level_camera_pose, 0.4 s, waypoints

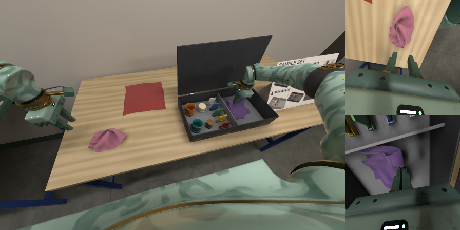R 399 551 491, 1 100 0, -22 0 98, 4. L -400 386 229, 0 100 0, 21 0 -98, 30. Base. Head -14 55. Camera 606, 0 82 57, 100 0 0
R600638373501600500478500598004 L400596307500600500521500402030 B500500500 E500500

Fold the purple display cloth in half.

R602624370501600499478501598000 L400596307500600500522500402030
